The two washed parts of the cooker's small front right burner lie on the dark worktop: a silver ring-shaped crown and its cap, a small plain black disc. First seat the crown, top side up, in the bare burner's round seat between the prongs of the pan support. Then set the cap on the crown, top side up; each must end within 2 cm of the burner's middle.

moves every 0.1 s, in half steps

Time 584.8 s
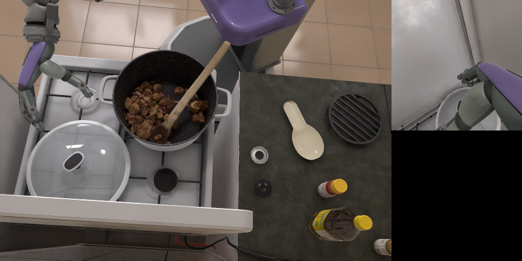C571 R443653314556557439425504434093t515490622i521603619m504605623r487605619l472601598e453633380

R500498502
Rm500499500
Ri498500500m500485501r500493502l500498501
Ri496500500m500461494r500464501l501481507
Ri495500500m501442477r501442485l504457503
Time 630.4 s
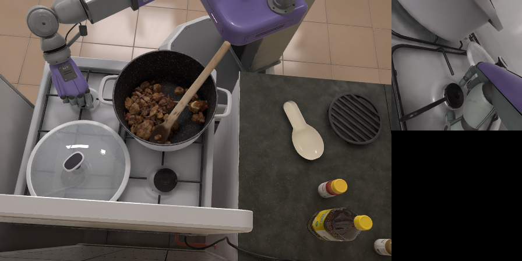C571 R434711346491599487553493416031t515512610i515582609m507534580r492529569l482531561e442663388

R500486502t500501499m499502506r499501504l500500507
R502474502498498502500r499501503l500501505
R502462502496498506500r500501503
R500454504495498512500m500501501r500501503l500501502
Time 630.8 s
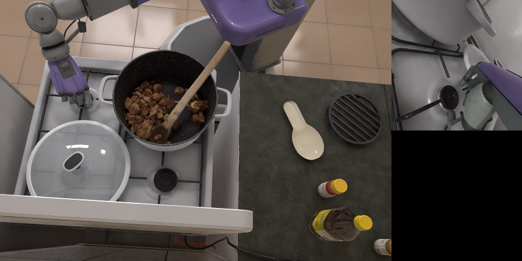C571 R434706346489598485554493416031t515513609i515582610m506536586r491531575l482531568e442659388

R497446508492496519500l500501502
R495438514488494525500l500501502
R488432519486494527500
R484432523488494525500
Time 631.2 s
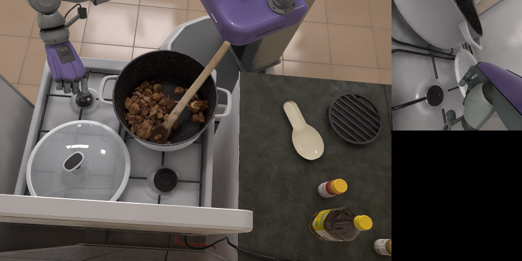C571 R432693348474594477558496419031t515513609i515582610m506536586r492532578l482532570e447649393

R482438523490494523500
R482448521492496519500
R485460517493498513500
R491474511495498510500
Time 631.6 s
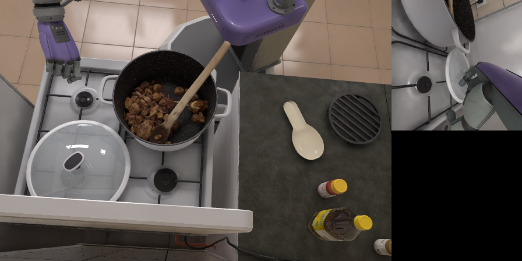C571 R428682351462588470561500421031t515513609i515582610m506536586r492532578l482532570e449641399

hold
R500496504
hold
hold
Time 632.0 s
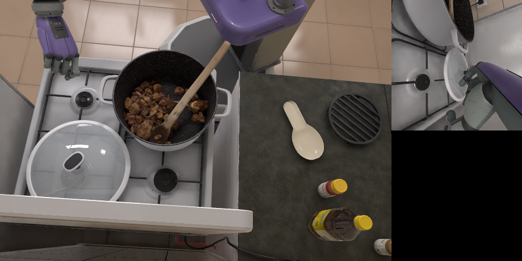C571 R428680352460586469561500421031t515513609i515582610m506536586r492532578l482532570e449640400

hold
hold
hold
hold
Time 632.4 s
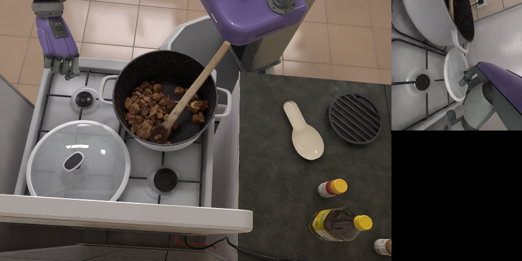C571 R428680352460586469561500421031t515513609i515582610m506536586r492532578l482532570e449640400

hold
hold
hold
hold
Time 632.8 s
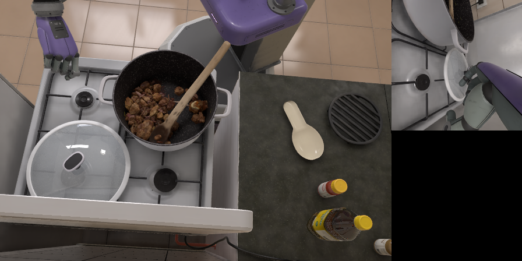C571 R428680352460587470561500421031t515513609i515582610m506536586r492532578l482532570e449640400

done
